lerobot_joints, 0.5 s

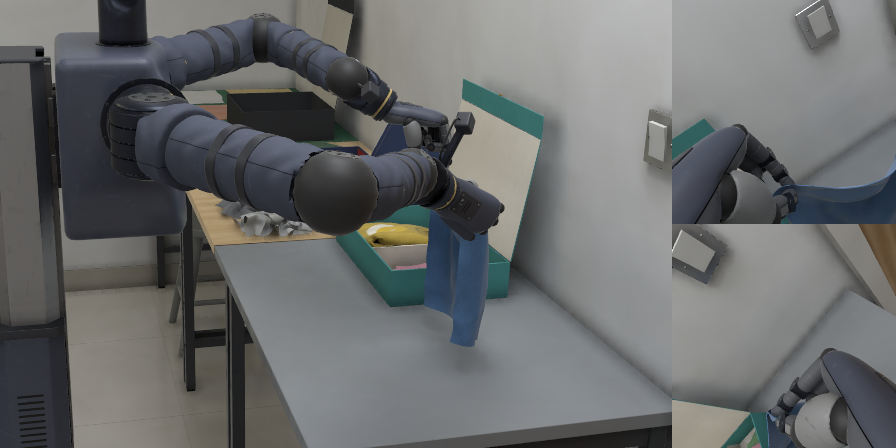R joints 89 61 -101 119 -146 32 -12, 581 -124 1100, 38 90 -21, 74 -43 -52, 0, tips 8 44 123, 17 50 125, 6 45 63, -10 43 56, -22 42 51. L joints 99 38 -98 116 40 -64 89, 581 57 1102, 29 -19 -94, -95 10 -31, 0, tips 15 -41 122, 17 -54 124, 7 -45 63, -10 -43 56, -22 -42 51. Torso joints 742. Base. Camera -38 -1567 1556, 25 92 -31, 97 -25 2
{"right_j1.pos": 89.3, "right_j2.pos": 61.2, "right_j3.pos": -100.7, "right_j4.pos": 119.4, "right_j5.pos": -145.6, "right_j6.pos": 31.7, "right_j7.pos": -12.0, "right_grip.pos": 0, "right_thumb_x.pos": 8.4, "right_thumb_y.pos": 43.9, "right_thumb_z.pos": 123.4, "right_index_x.pos": 17.2, "right_index_y.pos": 49.8, "right_index_z.pos": 125.1, "right_middle_x.pos": 6.3, "right_middle_y.pos": 44.7, "right_middle_z.pos": 62.8, "right_ring_x.pos": -10.1, "right_ring_y.pos": 43.2, "right_ring_z.pos": 55.7, "right_little_x.pos": -21.9, "right_little_y.pos": 41.8, "right_little_z.pos": 50.8, "left_j1.pos": 98.6, "left_j2.pos": 38.4, "left_j3.pos": -98.4, "left_j4.pos": 116.0, "left_j5.pos": 40.2, "left_j6.pos": -63.9, "left_j7.pos": 88.9, "left_grip.pos": 0, "left_thumb_x.pos": 15.4, "left_thumb_y.pos": -40.9, "left_thumb_z.pos": 122.3, "left_index_x.pos": 17.0, "left_index_y.pos": -54.0, "left_index_z.pos": 124.0, "left_middle_x.pos": 6.8, "left_middle_y.pos": -44.8, "left_middle_z.pos": 62.7, "left_ring_x.pos": -10.0, "left_ring_y.pos": -43.1, "left_ring_z.pos": 55.8, "left_little_x.pos": -22.0, "left_little_y.pos": -42.1, "left_little_z.pos": 50.6, "t1.pos": 741.6, "forward.pos": 0.0, "left.pos": 0.0, "turn_left.pos": 0.0}

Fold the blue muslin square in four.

{"right_j1.pos": 89.4, "right_j2.pos": 61.2, "right_j3.pos": -100.7, "right_j4.pos": 119.4, "right_j5.pos": -145.4, "right_j6.pos": 31.6, "right_j7.pos": -12.0, "right_grip.pos": 0, "right_thumb_x.pos": 16.7, "right_thumb_y.pos": 56.7, "right_thumb_z.pos": 118.7, "right_index_x.pos": 19.2, "right_index_y.pos": 36.4, "right_index_z.pos": 119.7, "right_middle_x.pos": 6.3, "right_middle_y.pos": 44.8, "right_middle_z.pos": 62.7, "right_ring_x.pos": -10.3, "right_ring_y.pos": 43.5, "right_ring_z.pos": 55.6, "right_little_x.pos": -21.5, "right_little_y.pos": 41.8, "right_little_z.pos": 50.8, "left_j1.pos": 98.6, "left_j2.pos": 38.4, "left_j3.pos": -98.4, "left_j4.pos": 116.0, "left_j5.pos": 40.3, "left_j6.pos": -63.9, "left_j7.pos": 88.9, "left_grip.pos": 0, "left_thumb_x.pos": 16.5, "left_thumb_y.pos": -48.9, "left_thumb_z.pos": 119.4, "left_index_x.pos": 18.5, "left_index_y.pos": -44.1, "left_index_z.pos": 120.0, "left_middle_x.pos": 6.7, "left_middle_y.pos": -44.5, "left_middle_z.pos": 63.3, "left_ring_x.pos": -10.2, "left_ring_y.pos": -43.3, "left_ring_z.pos": 55.7, "left_little_x.pos": -21.6, "left_little_y.pos": -42.1, "left_little_z.pos": 50.5, "t1.pos": 741.6, "forward.pos": 0.0, "left.pos": 0.0, "turn_left.pos": 0.0}
